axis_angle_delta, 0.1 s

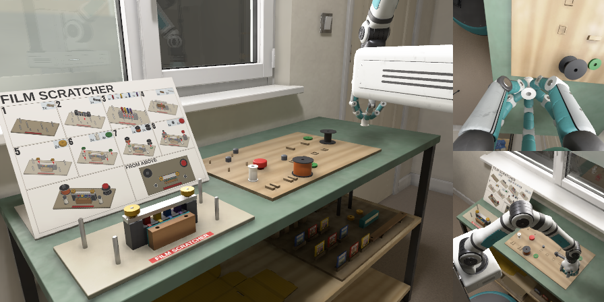R 545 -214 880, 1 0 -100, 87 -50 1, 16, tips 0 -17 147, 17 -5 146, 10 13 147, -9 13 147, -15 -5 147. Base. Camera -280 626 1103, 88 -37 -29, -39 -92 -2

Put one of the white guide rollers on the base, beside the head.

position: -1.3 3.1 3.0; rotation: -0.07 0.29 0.95 1.9; gripper: 0.1; thumb: 0.0 0.9 -0.5; index: -1.2 0.3 -0.6; middle: -0.8 -1.0 -0.7; ring: 0.8 -1.2 -0.8; little: 1.3 0.5 -0.7
base: 0.0 0.0 0.0
